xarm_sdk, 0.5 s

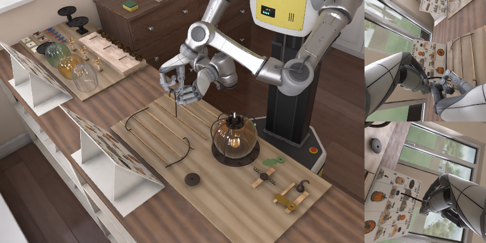R 672 -111 1049, 67 -68 -29, 74 65 18, 0, tips 19 44 122, 20 58 124, 7 48 69, -11 46 61. L 689 -101 1101, 33 21 -92, -50 87 2, 0, tips 19 -43 122, 19 -59 123, 7 -47 73, -11 -39 66. Base. Camera 1386 620 1903, -51 -51 -69, -63 77 -10
right.set_servo_cartesian([672.1, -111.4, 1049.2, 149.1, 70.0, 101.9])
right.set_gripper_position(0)
right.move_thumb(18.6, 44.0, 122.2)
right.move_index(19.6, 58.3, 124.3)
right.move_middle(6.9, 48.4, 68.6)
right.move_ring(-11.2, 46.5, 61.1)
left.set_servo_cartesian([688.9, -100.7, 1101.4, 178.8, 23.1, -150.4])
left.set_gripper_position(0)
left.move_thumb(18.5, -43.4, 121.9)
left.move_index(19.3, -59.3, 123.2)
left.move_middle(7.1, -47.0, 72.5)
left.move_ring(-10.9, -39.4, 66.1)
base.move(0.0, 0.0, 0.0)

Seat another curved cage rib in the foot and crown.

right.set_servo_cartesian([660.8, -100.4, 1053.8, 149.4, 69.9, 102.5])
right.set_gripper_position(33)
right.move_thumb(17.4, 35.2, 122.3)
right.move_index(18.6, 68.1, 124.2)
right.move_middle(6.9, 47.4, 73.6)
right.move_ring(-11.2, 44.4, 66.1)
left.set_servo_cartesian([688.8, -100.8, 1101.5, 178.8, 23.1, -150.4])
left.set_gripper_position(2)
left.move_thumb(19.2, -53.2, 117.6)
left.move_index(21.2, -49.4, 118.0)
left.move_middle(7.0, -47.0, 72.9)
left.move_ring(-10.9, -39.3, 66.1)
base.move(-0.2, -0.2, 0.0)
